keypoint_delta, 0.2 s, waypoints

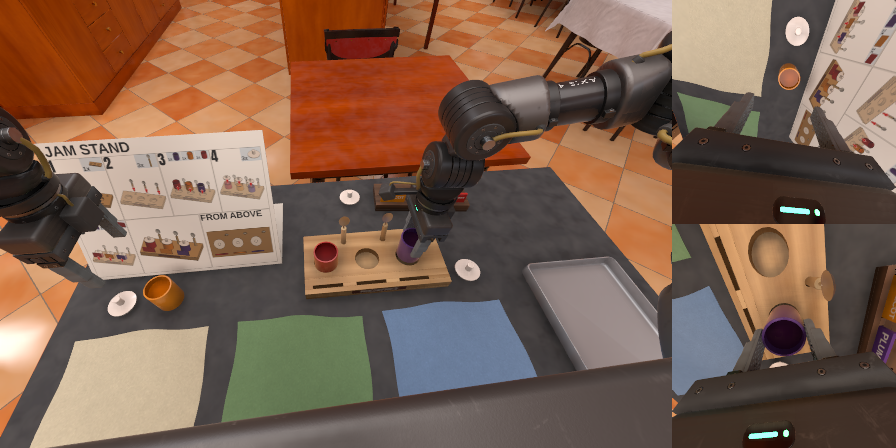R 166 498 336, -7 100 -1, -10 0 100, 54. L -359 373 224, 0 100 1, -10 -1 100, 80. Base. Head -7 53. Camera 585, 0 80 61, 100 0 0

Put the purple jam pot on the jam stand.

R499502499500500506501499496 L500500500 B500500500
